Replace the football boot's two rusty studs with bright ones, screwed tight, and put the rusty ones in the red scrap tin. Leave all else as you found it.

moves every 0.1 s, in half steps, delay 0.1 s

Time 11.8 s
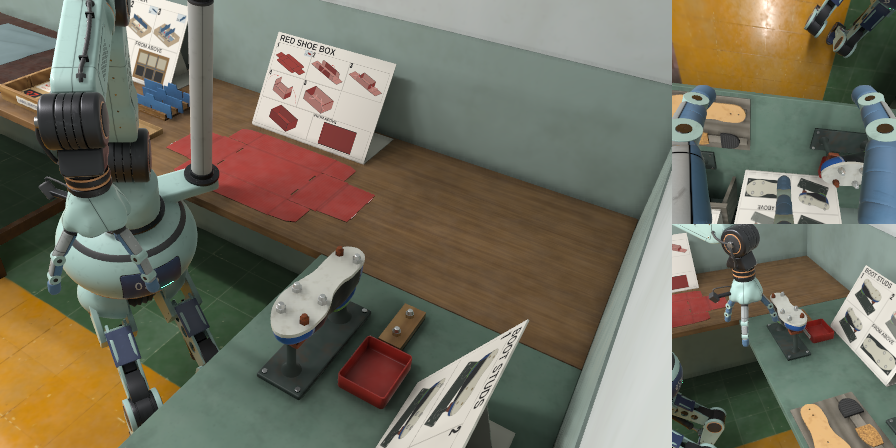C536 R422654425501600500581499558142t500418647i571541647m429541647e404575509

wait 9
R503500500500504500500t500501500i499500500m501500500
R514504502500528500500t500512500i490494500m510494500
R527508502500556500500
R542510503500578500500t500510499i491495499m509495499
R554512504500590500500t500507499i491495499m509495499
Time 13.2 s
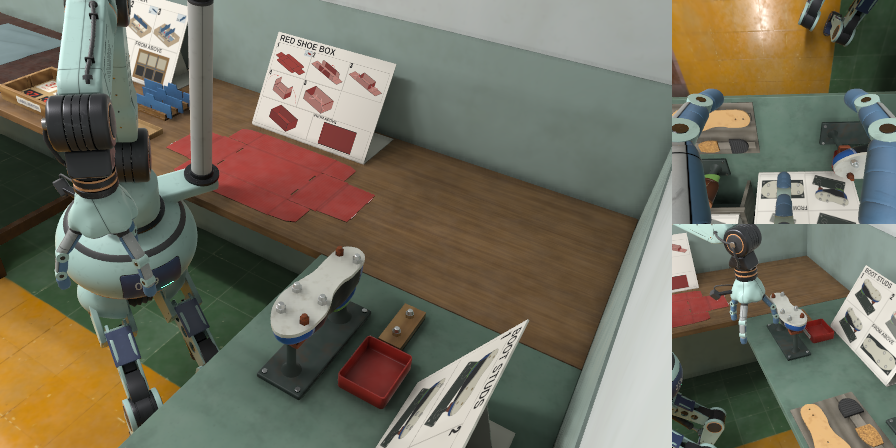C536 R425655425500600500592500539128t500428647i562536647m438536647e405575508

R565516506500596500500t500506500i490495500m510495500
R570518507499596498500t500505500i490494500m510494500
R570518507499596498500t500506500i489494500m511494500
R572518508499598498500t500507500i490494500m510494500
R572518508499598498500t500508500i490494500m510494500
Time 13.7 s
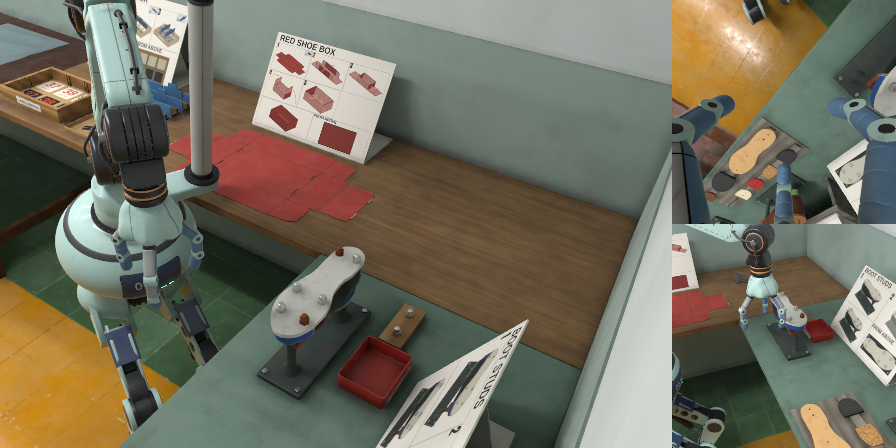C536 R442659427500600500589500454100t500438646i548528647m452528647e408577504

R572516506500598497500t500509500i490494500m510494500
R570518507500596497500t500509500i490494500m510494500
R572518508499596498500t500509500i490494500m510494500
R572518508499598498500t500511500i490494500m510494500
R572518506499598498500t500512500i489494500m511494500
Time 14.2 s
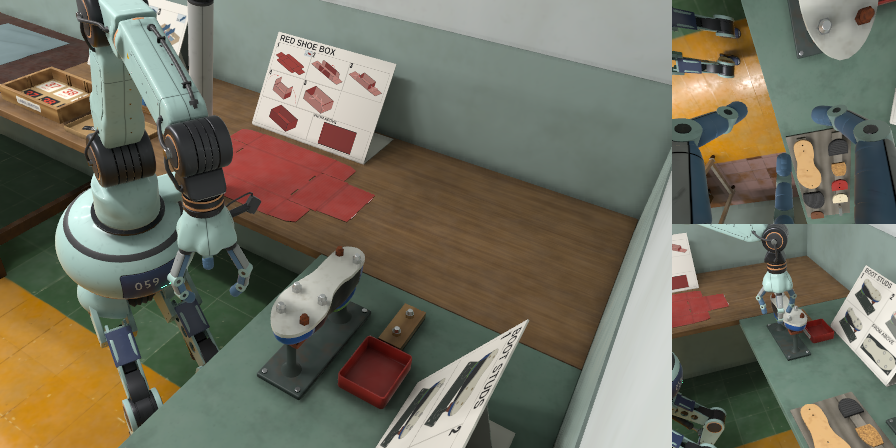C536 R462664429500600500518500402068t500451647i534519647m467519647e414580499

R572518506500598497500t500512500i489494500m511494500
R570518507500596497500t500512500i490495500m510494500
R569516508499594498500t500512500i495497500m505497500
R569516508499594498500t500512500i497498500m503498500
R565516506499596498500t500504498i493496497m507496497
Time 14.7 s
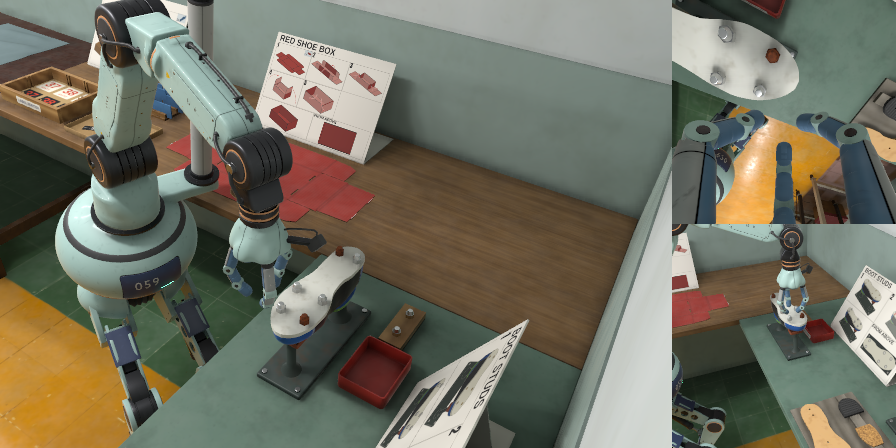C536 R482669431499600500433500426034t500470647i519512647m481511647e424586492

R555514506499594498500t500516492i477486486m523486486
R544512505499586498500t500505498i494496497m506496497
R531508504499568498500t500514495i487492492m513492492
R517504502499540498500t500494505i511508507m489508507
R506500501500512500500t500494504i511507506
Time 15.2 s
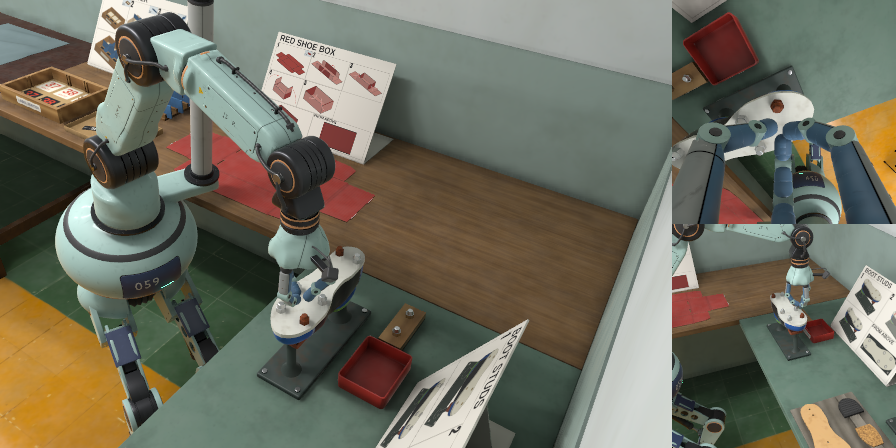C536 R496672433500600500400500498004t500485642i507503641m493503641e432591489

R500500500
hold
R500502500m498501500
R502510499
R506522498
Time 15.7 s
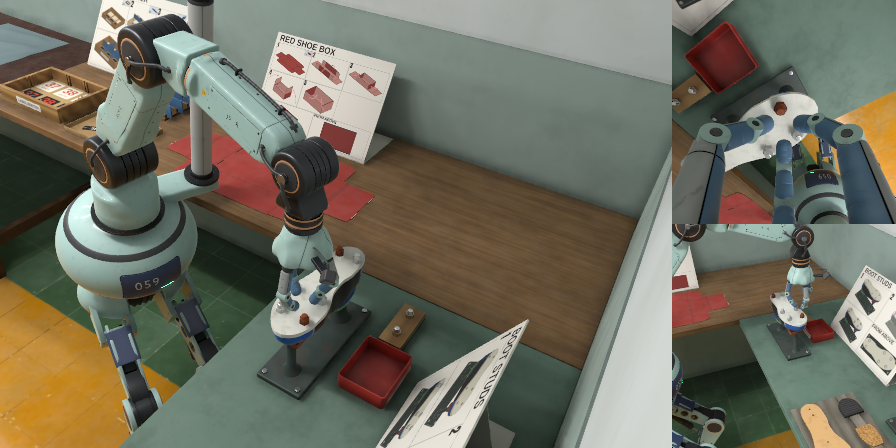C536 R496672433500600500400500504024t500479646i517510647m483510647e433591489

R508532497
R506534498
R503530500499498498500
R503526500
R500520500
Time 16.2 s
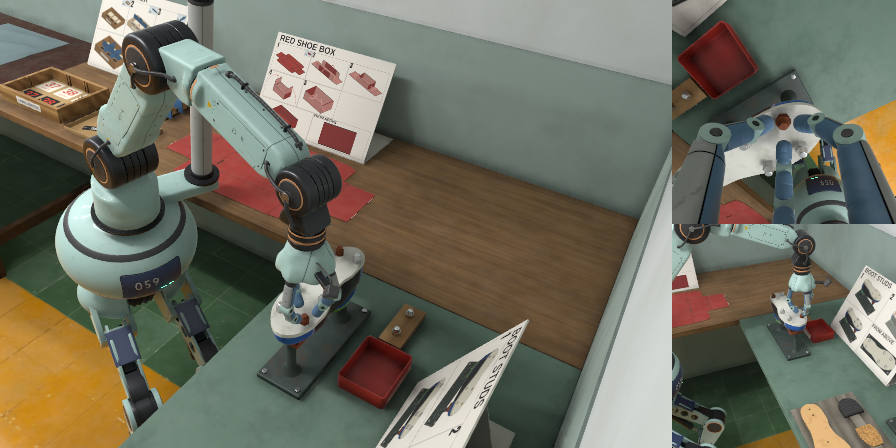C536 R498680432500600500400500503025t500479646i518510647m482510647e435593487

R500518500
R500512500
R500506500
hold
Ri500501500
